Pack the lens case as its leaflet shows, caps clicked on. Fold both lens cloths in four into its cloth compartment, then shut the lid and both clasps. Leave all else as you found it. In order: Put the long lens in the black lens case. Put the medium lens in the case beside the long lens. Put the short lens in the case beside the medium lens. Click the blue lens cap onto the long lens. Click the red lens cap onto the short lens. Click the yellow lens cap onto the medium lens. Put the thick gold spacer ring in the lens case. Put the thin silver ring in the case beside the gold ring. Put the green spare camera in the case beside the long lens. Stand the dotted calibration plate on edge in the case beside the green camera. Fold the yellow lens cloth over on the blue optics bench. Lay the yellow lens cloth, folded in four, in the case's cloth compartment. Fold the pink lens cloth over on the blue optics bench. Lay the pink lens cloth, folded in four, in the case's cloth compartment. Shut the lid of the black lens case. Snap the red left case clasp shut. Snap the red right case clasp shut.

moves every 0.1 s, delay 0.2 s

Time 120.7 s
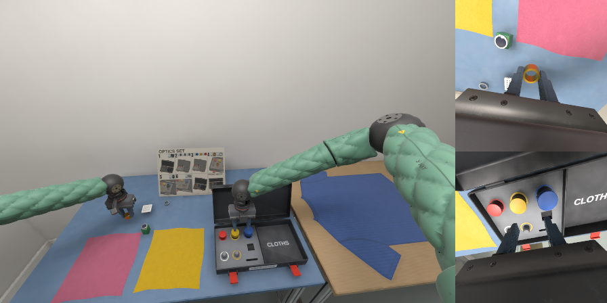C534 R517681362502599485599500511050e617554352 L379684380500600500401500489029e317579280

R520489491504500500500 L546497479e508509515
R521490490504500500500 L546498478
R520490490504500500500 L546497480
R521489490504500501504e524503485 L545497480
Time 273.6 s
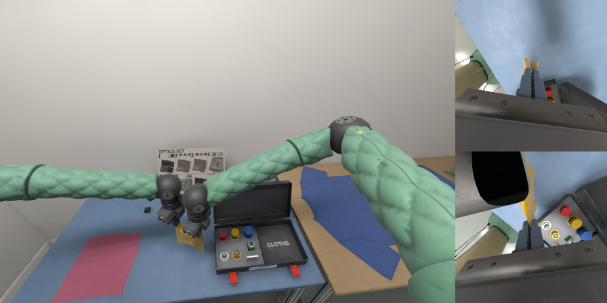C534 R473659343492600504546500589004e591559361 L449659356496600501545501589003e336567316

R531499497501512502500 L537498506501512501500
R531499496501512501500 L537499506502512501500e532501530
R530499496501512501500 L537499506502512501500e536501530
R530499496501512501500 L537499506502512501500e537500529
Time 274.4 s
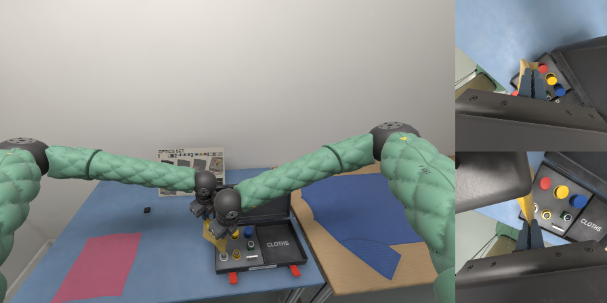C534 R497658342491599510573500568004e617560352 L478659361493600506573501568003e361567340

R530498498501512501500 L539499505502512501500
R530499498502512501500e527501483 L539499505502512501500
R529499497502512501500 L539498504502512501500
R528499498502512500500 L538498504502512501500e540498518
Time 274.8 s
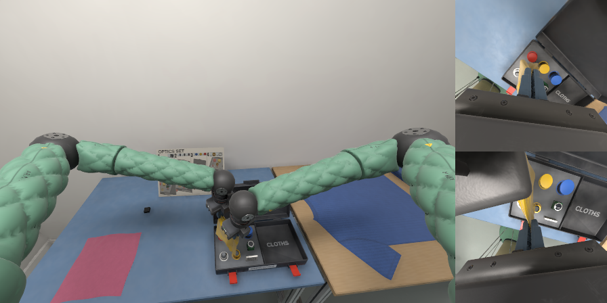C534 R508658341491599513584500555004e629561345 L494659364493599510584500555003e375568349

R528499498501513500500 L539498504502513501500
R527499499501512500500 L538499505502512500500
R528499499501512500500 L538499504502512500500
R527499499502512500500 L537499504502512500500
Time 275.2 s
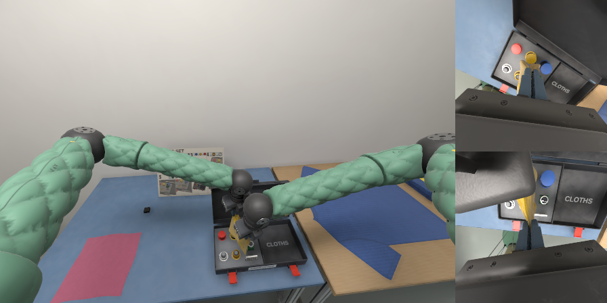C534 R520658341493598517592500539004e640562338 L509658366493599513592501539003e390566357

R527498500502513500500 L538498503502513500500
R526498500502512500500 L537499503502512500500
R522498500502510500500e519498483 L533499502502510500500
R519499500501509500500 L528499501502509500500
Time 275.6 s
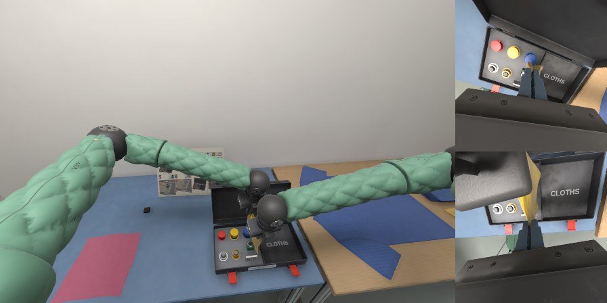C534 R531658341496598520597500522004e650563329 L525658368496599516597501523003e405567362

R514499500501507500500 L520498501501507500500
R508499499501505500500 L512498500501505500500
R503498499 L506498500
hold
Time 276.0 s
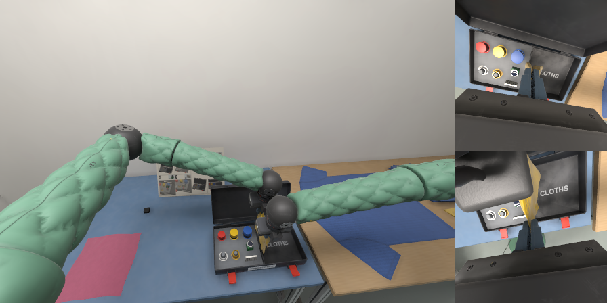C534 R538659342498597522599500511004e656563323 L535659369497598518599501512003e415568364

R499499499
hold
hold
hold
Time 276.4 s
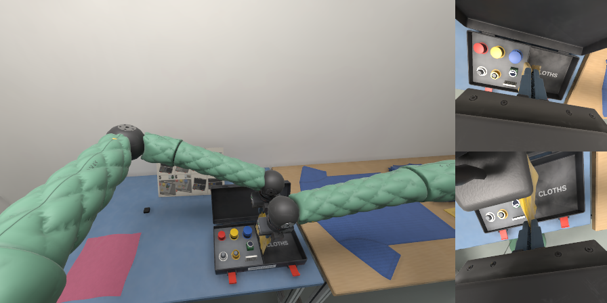C534 R539659342498597523600500510004e658563322 L536659369497598519599501510003e417568364

R498499498
R496499498 L498499500
hold
R498498499
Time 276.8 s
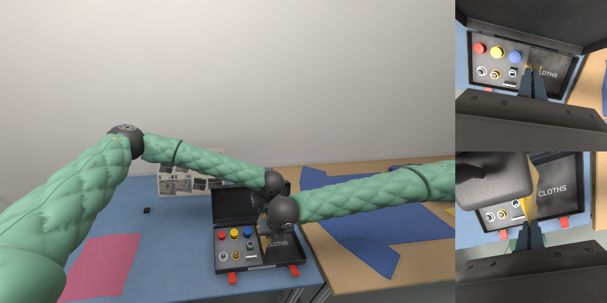C534 R539659342498597523600500510004e658563322 L536659369497598519599501510003e417568364

hold
L499498499
hold
R499500499 L499499499
R499502499 L499502499
R499505499 L499506500
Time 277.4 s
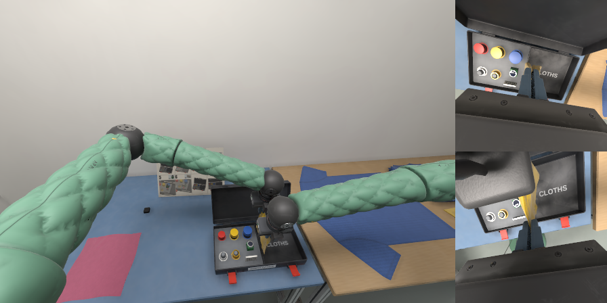C534 R539659342498597523600500510004e657563322 L536659369497598519599501510003e417568364

R500509500 L500509500501500500500
R500511500 L501511501e505508500
R501513500501500500500 L501513501502500500500e507509500
R501515500 L500515501e507510500
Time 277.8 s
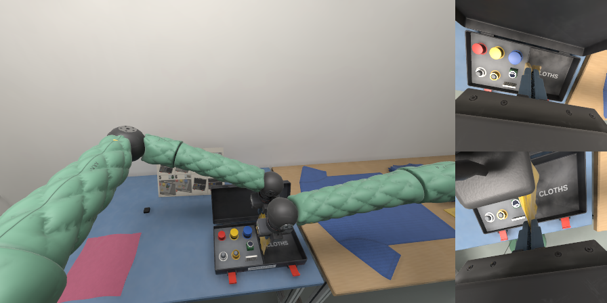C534 R539661342498597523600500510004e657565322 L536661370497598519599501510003e418569364

R501516500 L500516500502500500500e506512500
R500515500 L500515500e507511500
R500514500 L500515500e505513499
R500515499501500500500 L500515500e506512499
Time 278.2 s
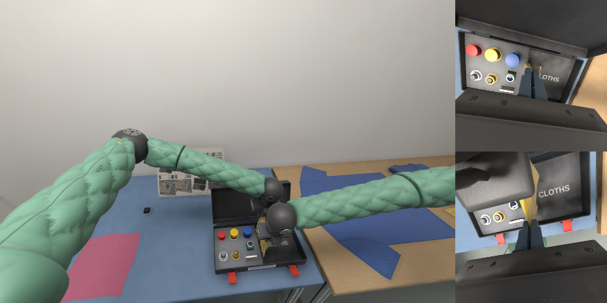C534 R539668343498597523600500510004e657569322 L537667370497598521599501510003e419572364

R500515499 L500515499501500500500e506513499
R501515499 L501515500
R502515499 L502515500
R503514499 L503513500
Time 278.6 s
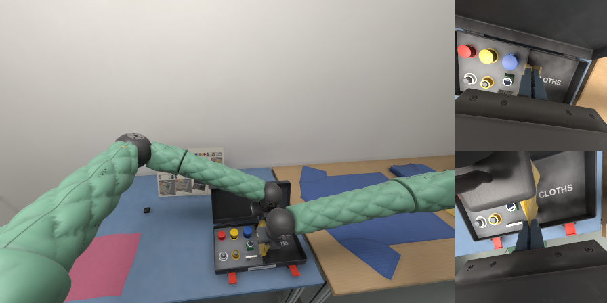C534 R540674343498597524600500510004e656572322 L537674371497598522599501510003e421575364

R505513499 L504512499
R507510499500500501500 L506511500
R509510499e507501493 L509511500500500501500
R511509499500500502500e508499491 L511509500500500502500
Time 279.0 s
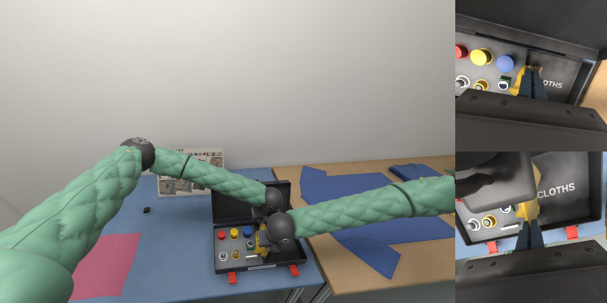C534 R541680344498597524600500510004e656576321 L539680371497598522599501510003e423579363

R511507500500500502500e511499489 L512507500500500503500
R513507500500500503500e513501485 L513507501500500503500
R513506500500500504500e513500484 L514506501500500503500
R513506500499500504500 L513505500500500504500
